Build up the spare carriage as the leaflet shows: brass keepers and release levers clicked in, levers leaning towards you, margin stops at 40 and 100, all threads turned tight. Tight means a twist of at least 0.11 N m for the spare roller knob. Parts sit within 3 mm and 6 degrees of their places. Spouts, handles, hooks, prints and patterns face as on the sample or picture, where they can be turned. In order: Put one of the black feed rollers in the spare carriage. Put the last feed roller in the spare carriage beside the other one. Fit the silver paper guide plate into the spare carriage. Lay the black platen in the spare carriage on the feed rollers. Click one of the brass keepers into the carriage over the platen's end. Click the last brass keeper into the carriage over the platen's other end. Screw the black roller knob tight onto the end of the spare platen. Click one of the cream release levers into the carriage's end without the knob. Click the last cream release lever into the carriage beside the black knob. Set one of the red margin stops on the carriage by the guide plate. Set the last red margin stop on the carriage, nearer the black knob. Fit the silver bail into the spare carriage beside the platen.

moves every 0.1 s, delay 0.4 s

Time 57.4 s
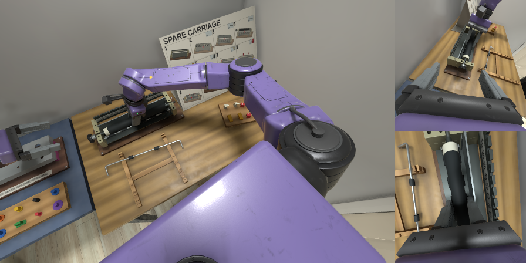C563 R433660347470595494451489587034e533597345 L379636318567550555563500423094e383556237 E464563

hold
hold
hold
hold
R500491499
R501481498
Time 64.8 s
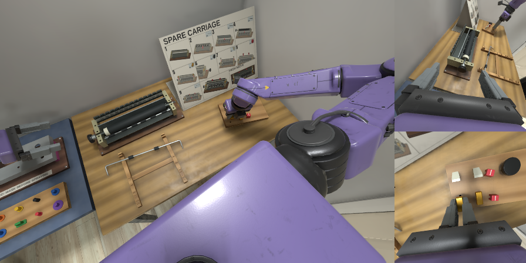C563 R536664356495598521597500523015e607570317 L379636318567550555563500423094e383556237 E464563

R466482500501498500500
R451478500501496500500
R440474499500495500500
R436474498500494500500
R435474498500494500500
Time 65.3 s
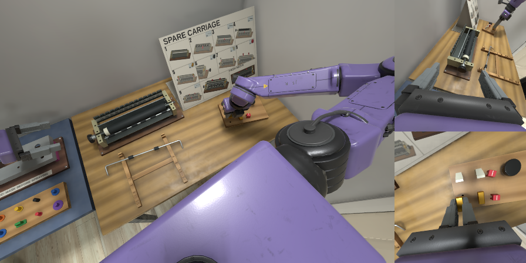C563 R533662356495598521597500523015e607571318 L379636318567550555563500423094e383556237 E464563

R435475497500494500500
R435475496500494501500e450522533
R435476495500494501500e445517531
R435476494500494501500e442513528
R435478492500494500500e440509525
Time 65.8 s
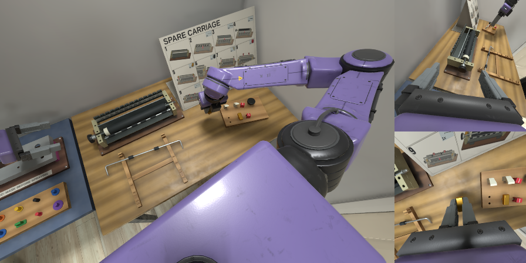C563 R508652356493597521595500531015e595579331 L379636318567550555563500423094e383556237 E464563

R435479490500494500500
R434481488501494501500
R434484485501494501500
R434487481500494501500
R435492478500494500500
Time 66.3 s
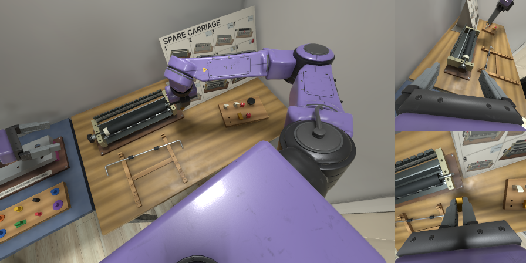C563 R481642353492598520592500539015e572586344 L379636318567550555563500423094e383556237 E464563

R436496476500494500500
R436502475
R436506475e437507485
R437511476
R437514477
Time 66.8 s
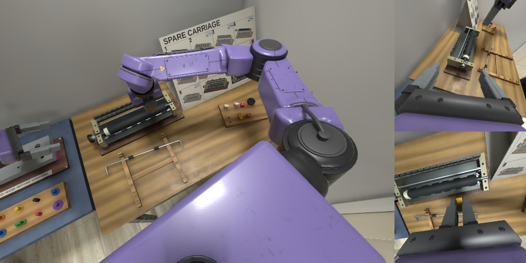C563 R454637346490598520589500547015e545586349 L379636318567550555563500423094e383556237 E464563

R436516480
R436518482
R439518484
R444519486
R458518490
